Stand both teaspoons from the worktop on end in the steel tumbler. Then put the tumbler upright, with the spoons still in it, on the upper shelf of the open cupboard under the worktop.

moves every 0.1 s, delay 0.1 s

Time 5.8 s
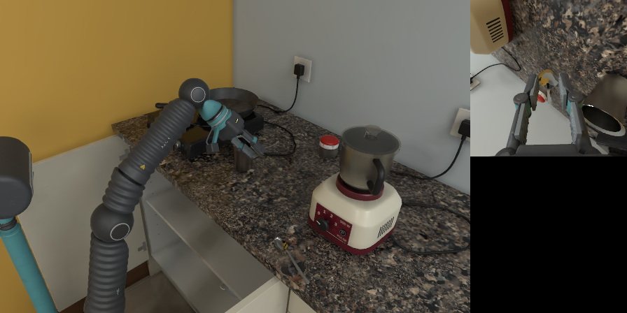C533 R516631460569572502432564536027e425659417

R493475519474472488500
R494475520474472488500
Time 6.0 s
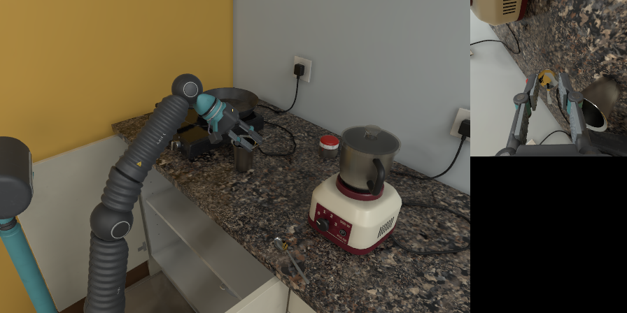C533 R514624465576565504435576501027e424659419

R493475520473473488500
R493477520472473488500
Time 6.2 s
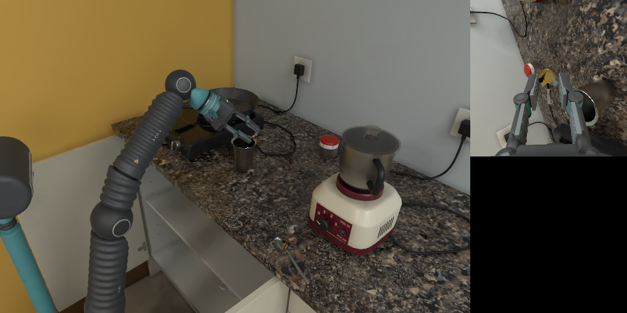C533 R513619469580559508445579474027e424660420

R492478519471474488500
R492480518471475488500
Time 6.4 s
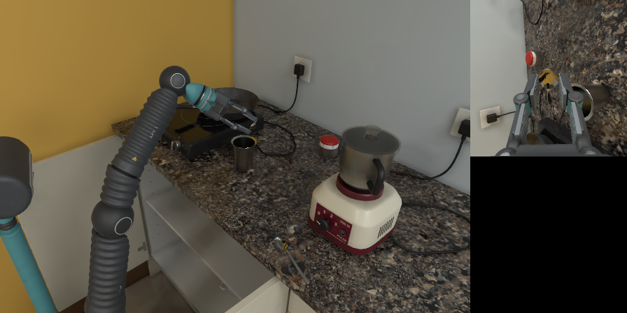C533 R511615472583555511455577454027e424660421

R493482517470476488500
R493484515470477488500
